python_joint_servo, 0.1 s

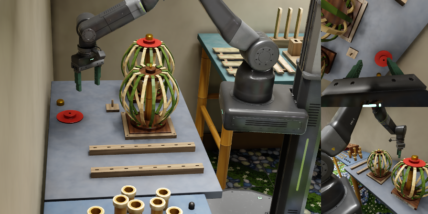R joints -12 54 65 0 62 -124, 668 61 904, -1 0 -100, 70 71 -1, 72. Torso joints 471. Base. Camera 410 1807 1742, 0 -89 -46, -100 -2 5
arm.servo_j([-0.207, 0.936, 1.137, -0.002, 1.077, -2.157])
arm.gripper.move(0.072)
torso.move(0.471)
base.move(0.000, 0.000, 0.000)

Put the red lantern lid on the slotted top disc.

arm.servo_j([-0.187, 1.082, 0.991, 0.003, 1.067, -2.151])
